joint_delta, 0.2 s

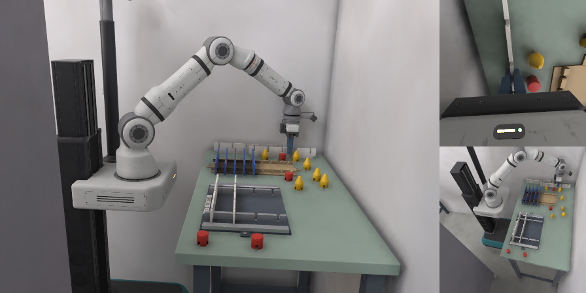R joints -25 42 82 0 56 24, 627 261 29, 0 0 -100, 1 -100 0, 5. Torso joints 437. Camera 423 -1237 458, -6 96 -27, 100 6 2

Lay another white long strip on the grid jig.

R501488498500514499496
